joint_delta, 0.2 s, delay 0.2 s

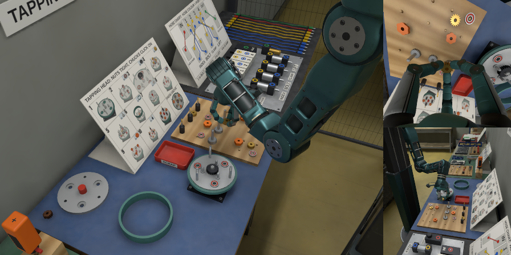R joints 13 9 104 -38 -96 -118, 422 -148 103, 0 -1 -100, -10 100 -1, 17, tips 0 -17 152, 14 8 152, -16 9 152. Torso joints 827. Base. Camera -31 573 846, 47 -56 -68, -77 -64 -1

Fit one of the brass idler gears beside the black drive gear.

R360452626478408480485t500511495i484490491m515491491 B500500500
